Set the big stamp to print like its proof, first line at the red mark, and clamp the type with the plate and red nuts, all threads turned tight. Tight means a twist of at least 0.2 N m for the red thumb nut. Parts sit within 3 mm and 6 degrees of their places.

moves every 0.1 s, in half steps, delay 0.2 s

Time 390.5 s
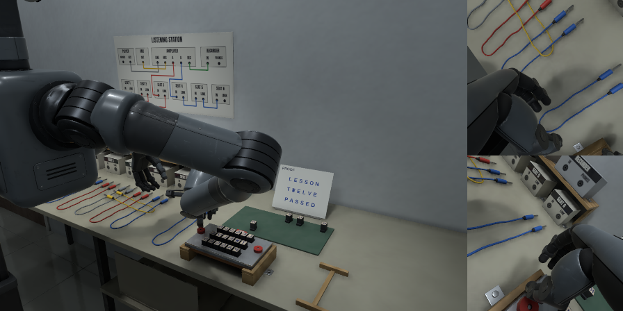C519 R475636490501600509511491599031t525528622i526575625m506575625r487541566e504550386 L432611514561571464561429464046t517484624i526421625m506422624r485421621e340596500

R467502470t493489502 L499498498
R458504475t496483503
R460506475497500503500t500478504
R474510476489500504500t506475505 L495498498
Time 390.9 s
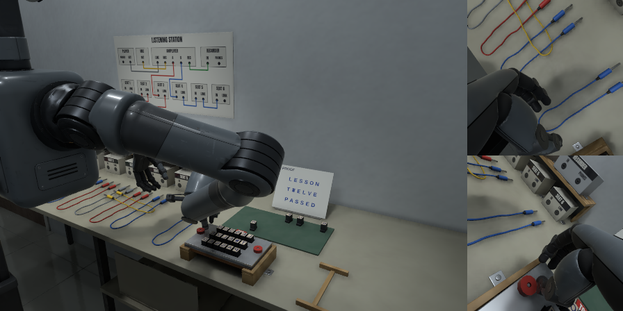C519 R473635484502600509511491599022t511537619i526575625m506575625r487541566e503550382 L433611514561571463561429464046t517484624i526421625m506422624r485421621e340596500

R490514480481500505500t511476505
R506512493t509486502e507484519
Rt503502500
R504500499498500501500t500508499
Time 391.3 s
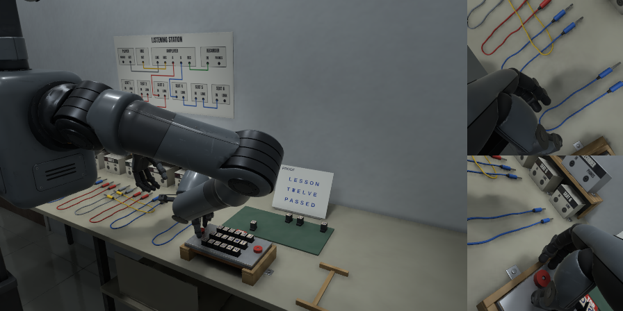C519 R470637480500600501510499599047t516511624i526575625m506575625r487541566e504548384 L432611513561571464560429464046t517484624i526421625m506422624r485421621e340596500

Rt499511499
Rt499508499
R498500501t500503500
hold
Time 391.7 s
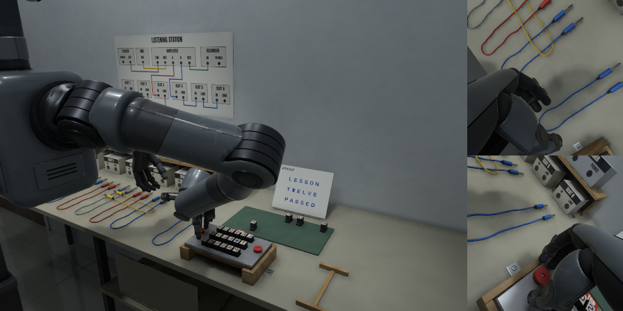C519 R471637479500600500510500599040t517518624i526575625m506575625r487541566e504547385 L433611513561571464561429464046t517484624i526421625m506422624r485421621e340596500

R498500501t500501500i500496500m500497500
Rt500504500i499494500m500495500
Ri499494500m500495500
Rt500504500i499494500m500495500
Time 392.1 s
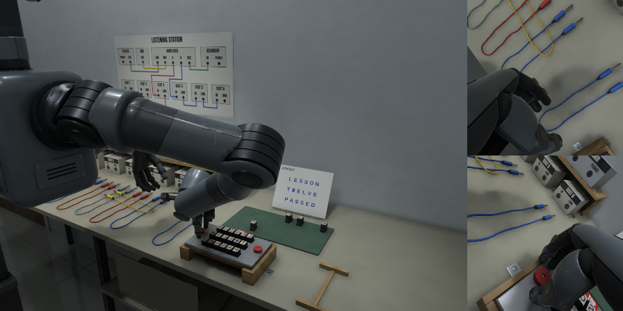C519 R470637480500600500510500599036t517520623i526572625m506573625r487541566e504547385 L433611514561571464561429464046t517484624i526421625m506422624r485421621e340596500

Rt500504500i499494500m500495500
Rt500504500i499494500m500495500
Rt500504500i499494500m500494500
Rt500505500i499494500m500494500
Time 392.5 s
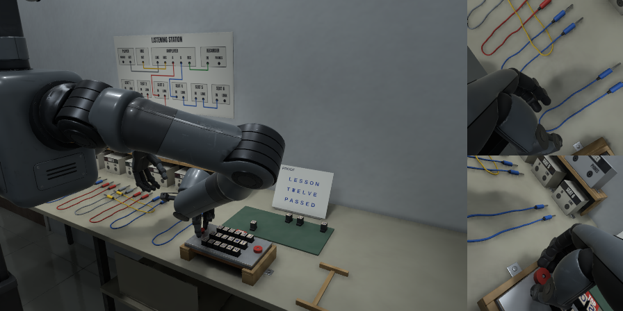C519 R470637480500600500510500599024t517524624i525564625m506566625r487541566e504547385 L433611514561571464561429464046t517484624i526421625m506422624r485421621e340596500

Rt499500500i500499500m500494500
Rt500506498i500495498m500497498
Rt502517495i499490496m500493496r500500498
Rt503526491i499486495m500490494r500500497
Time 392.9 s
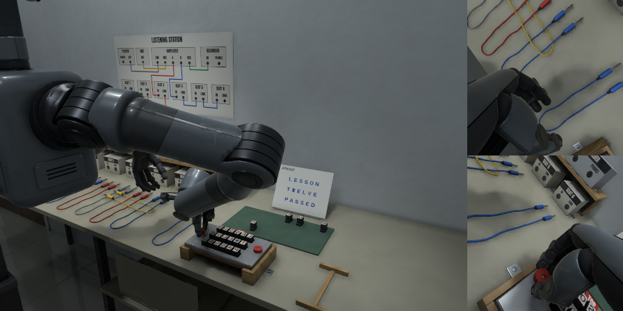C519 R470637480500600500510500599019t517526624i525561625m506561625r487541566e504547385 L433611514561571464561429464046t517484624i526421625m506422624r485421621e340596500

R500500500500504500500m500489495r500500497
R500500500500518500500t502525492i499486495r500500497
R500500500500536500500m500489495r500500497
R502500499500550500500t503525491m500488495r500500497
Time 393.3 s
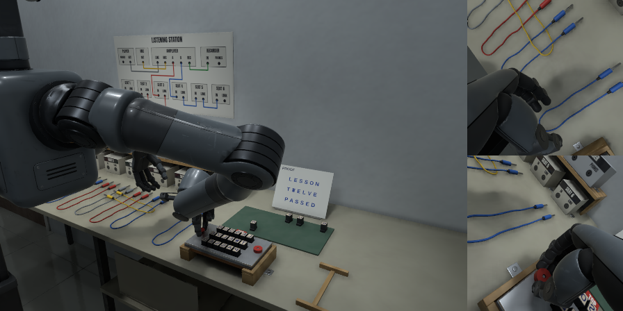C519 R470637480500600500516500599016t516528623i525560625m506561624r487541563e504548385 L433611514561571464561429464046t517484624i526421625m506422624r485421621e340596500

R502500499500560500500
R502500499499564498500t505526491m500487494r500501497e488546524
R502500499499564498500
R502500499500562500500
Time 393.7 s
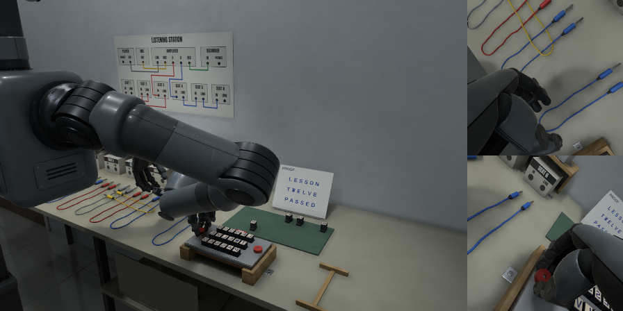C519 R470637480500600500555500583016t514528623i525559625m506562625r487541559e502557387 L433611514561571464561429464046t517484624i526421625m506422624r485421621e340596500

R504498499500562500500t508527490i499486494m500486493r500501498
R504498499499556498500
R501500497499546498500t506521493i499489496m500490495e482534531
R499498498498526501500t505520494i499490496m500491496
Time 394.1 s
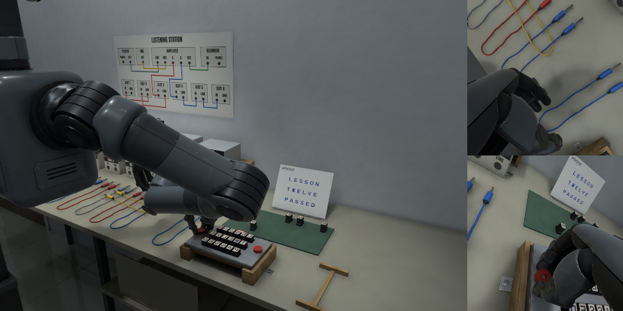C519 R470637480500600500586500551016t516528623i525559624m506561624r486542557e497568393 L433611514561571464561429464046t517484624i526421625m506422624r485421621e340596500

Rt505521494i499489496m500490496r500501500
R499498498500502500500t506524492i499487495m500488495
Rt506526491i499486495m500487494
Rt505528490i499485495m500486494
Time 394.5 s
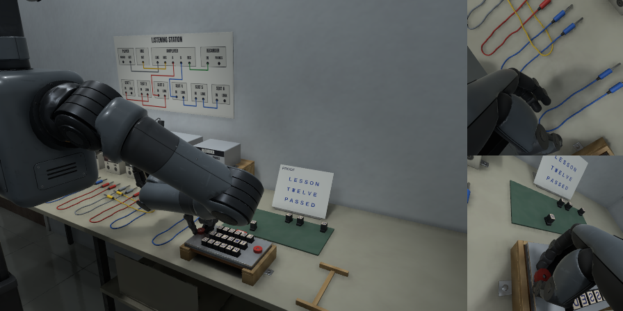C519 R470637480500600500591500541016t516528623i525560625m506562624r486543556e496570395 L433611514561571464561429464046t517484624i526421625m506422624r485421621e340596500

R500498500500502500500t505527490
R500500500500514500500i499485494
R499500498500526500500
R499500498500538500500
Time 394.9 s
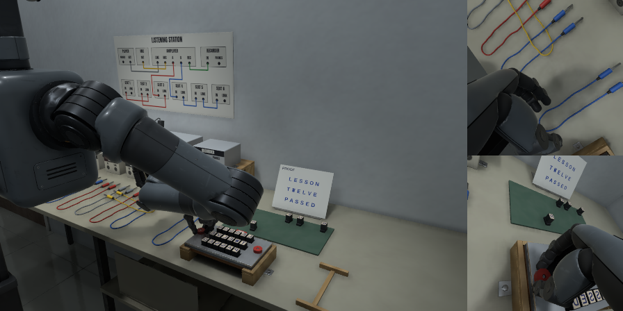C519 R471637480500600500593500537016t516528623i525559625m506562624r486543556e495571396 L433611514561571464561429464046t517484624i526421625m506422624r485421621e340596500

R499500498498544501500
R499498498498540501500
R499500498499534498500e482522520
R499500498500520500500
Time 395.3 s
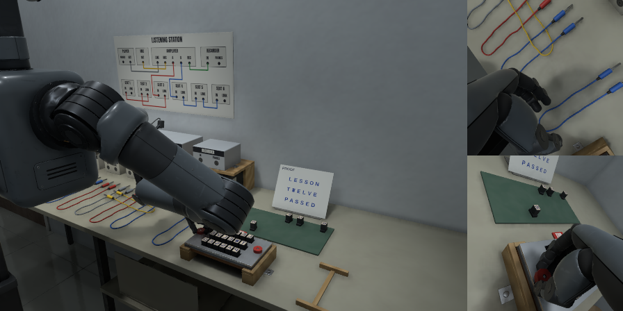C519 R471637480500600500600500509015t515529623i525559625m506562625r486543556e490578400 L433611514561571464561429464046t517484624i526421625m506422624r485421621e340596500

hold
Rt508527490
hold
Rt506521493i499489496m500489495
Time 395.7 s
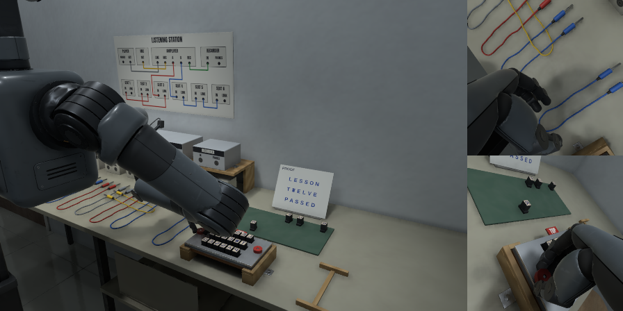C519 R471637480500600500600500500015t515529623i525559625m506562625r486543556e489579401 L433611514561571464561429464046t517484624i526421625m506422624r485421621e340596500

Rt502507499i500496499m500496499
Rt500499500i500501500m500501500
Rt500499500i500501500m500501500
Rt500499500i500502500m500502500
R499500498t500498500i500502500m500502500
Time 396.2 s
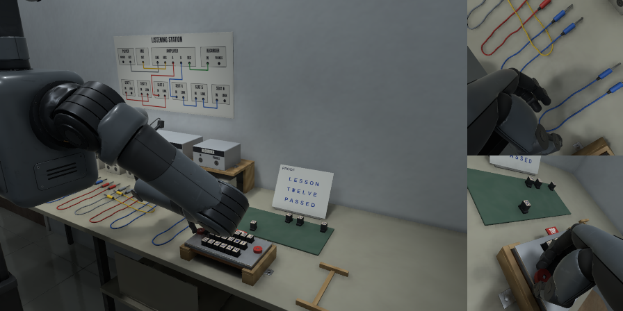C519 R471637480500600500600500500019t515527623i525561625m506563625r486543556e489579401 L433611514561571464561429464046t517484624i526421625m506422624r485421621e340596500

Rt501496500i501506500m500505500r500499502
Rt501498500i501507500m500505500r500499505
Rt501500500m500506500r500499505
Rt501502500i500502500r500499505
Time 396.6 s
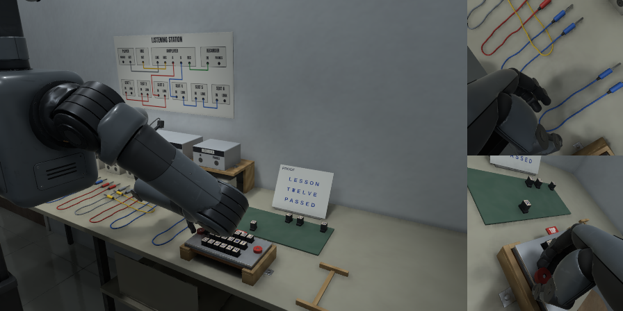C519 R470637480500600500600500500026t515524623i525567625m506565624r487542559e489580401 L433611514561571464561429464046t517484624i526421625m506422624r485421621e340596500

R504498499t501499500i500502500m500508500r500499505
R504492499m500509500r500499504
R504484499499496498500m500509501r500499503
R504486499500474500500t500498500i500501500m500508501
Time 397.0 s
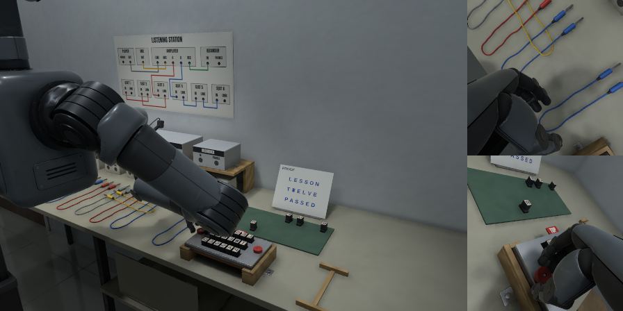C519 R470636480500600500600500500030t516524623i526570625m506570624r487541565e489579402 L432611514561571464561429464046t517484624i526421625m506422624r485421621e340596500

R501492502500448500500m500500501
R501496502502426499500m500497500e544438459
R498498501502412499500m500496500
R497500499500406500500
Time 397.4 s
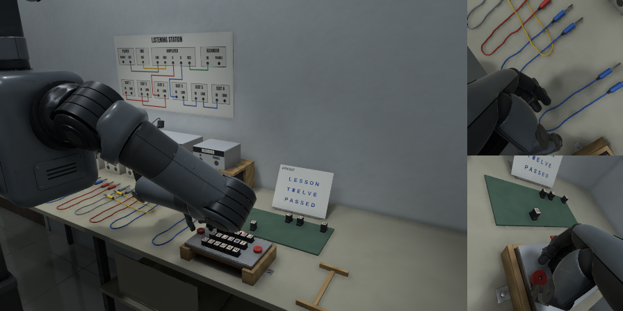C519 R471634480500600500594500534034t516522623i526571625m506574625r487540567e495572396 L433611514561571463561429464046t517484624i526421625m506422624r485421621e340596500

R497500499501406502500e532420449
R500502500501406502500
R500508500501408502500
R499512498501418502500
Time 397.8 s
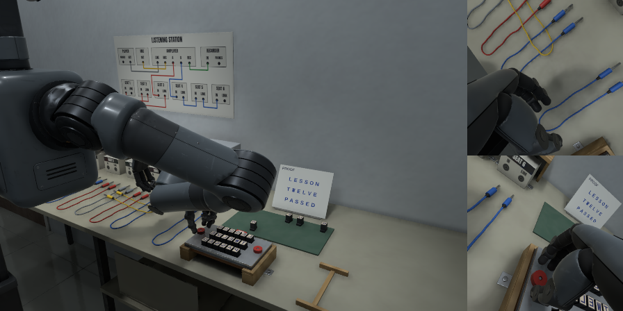C519 R470635480501600499550500587033t516522623i526571625m506572625r487540567e502555386 L433611514561571464561429464046t517484624i526421625m506422624r485421621e340596500

R500510500501434502500
R500506500503462501500
hold
R500500500500498500500
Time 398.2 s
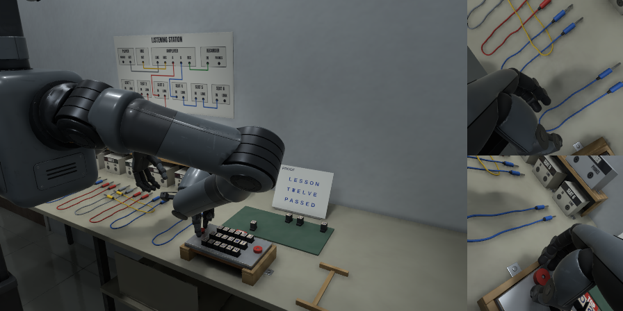C519 R470637480500600500504500600033t516522623i526571625m506572625r487540567e504547384 L433611514561571464561429464046t517484624i526421625m506422624r485421621e340596500

hold
hold
R500502500
Rt500502500i500496500m500497500
R499502498t500504500i499494500m500495500
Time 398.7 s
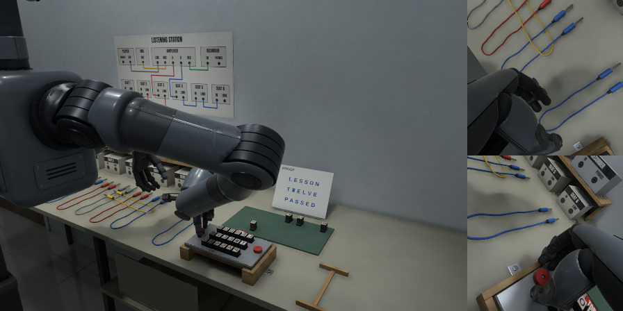C519 R470637480500600500503500600033t516522623i526571625m506572625r487540567e504547384 L433611514561571464561429464046t517484624i526421625m506422624r485421621e340596500

Rt500504500i499494500m500495500
Rt500504500i499493500m500495500
Rt500504500i499493500m500495500
Rt500504500i500495499m500495500
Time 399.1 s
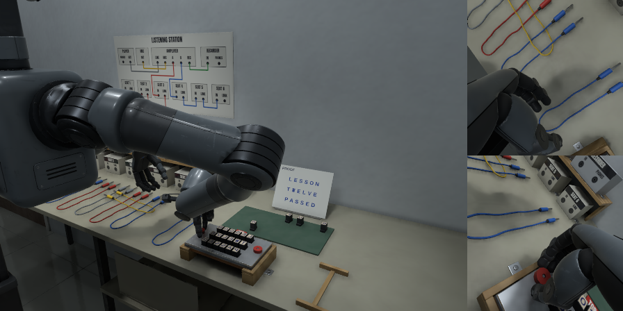C519 R470637479500600500503500600024t516525623i525565625m506567625r487540567e504547384 L433611514561571464561429464046t517484624i526421625m506422624r485421621e340596500

Rt500499500i500499499m500495500
Rt501501500i500496499m500499500
Rt501512497i499491498m500496498r500500499
Rt502523493i499486496m500491495r500500497
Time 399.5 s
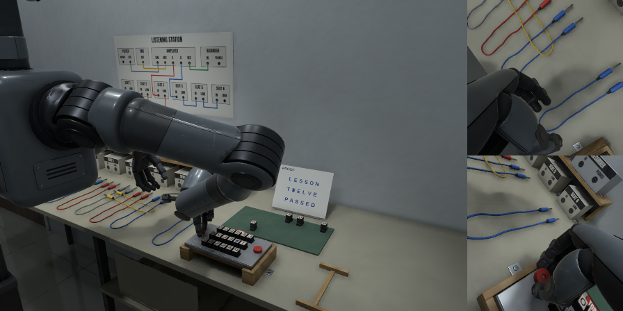C519 R470637480500600500503500600019t516526624i525562625m506563625r487540567e504547384 L433611514561571464561429464046t517484624i526421625m506422624r485421621e340596500

R500500500500502500500t503529490i499483494m500487494
R500500500500518500500r500500497e499508503
R501500502500536500500t503521493i499486495m500491496r500500497
R503500501500550500500t504520494i499487496r500500497
R504500500500558500500t506522493r500500497
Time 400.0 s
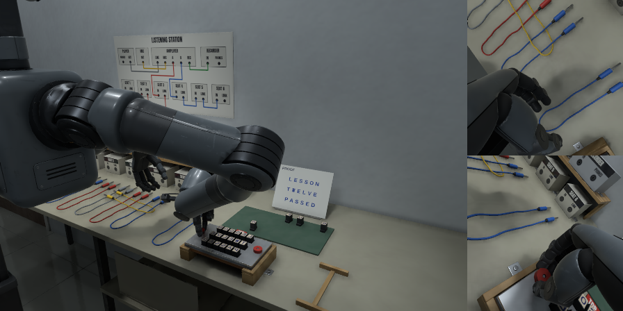C519 R470637480500600500512500599016t514529623i525560625m506561624r487540563e504549384 L433611514561571464561429464046t517484624i526421625m506422624r485421621e340596500

R504500499500554500500t508525492i499486495m500489495r500500497
R502500499500546500500t510528490i499484494m500488495e491532516
R500500500500528500500t510529489r500501498
Rt512529490
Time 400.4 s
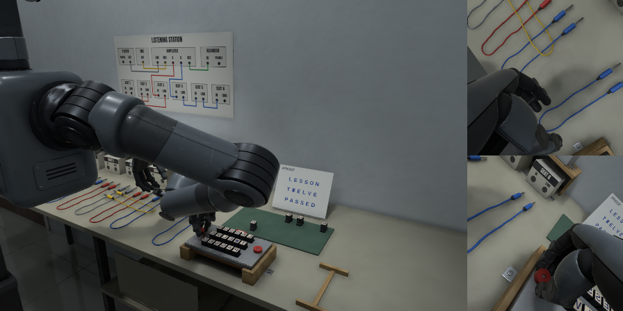C519 R470637480500600500549500587016t511528623i525560625m506561624r487540559e501558385 L433611514561571464561429464046t517484624i526421625m506422624r485421621e340596500

Rr500501499
hold
R500500500498504501500t514529489m500487494r500501499
R502500499498514501500
R502500499500528500500
